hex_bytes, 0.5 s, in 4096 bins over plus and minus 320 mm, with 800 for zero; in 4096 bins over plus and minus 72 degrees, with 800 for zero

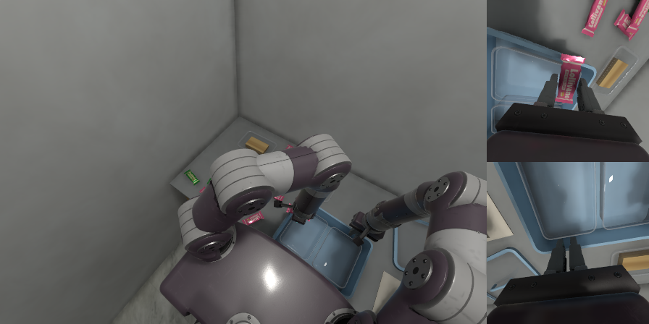R 433 807 206, 0 100 0, -78 0 63, 12. L 231 806 292, 18 95 26, 40 -32 86, 39. Base. Camera 937, 0 83 56, 100 0 0

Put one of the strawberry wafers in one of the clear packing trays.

7FF7FF801800800800DEE6B47D88BD7CC7E89449C4800800800
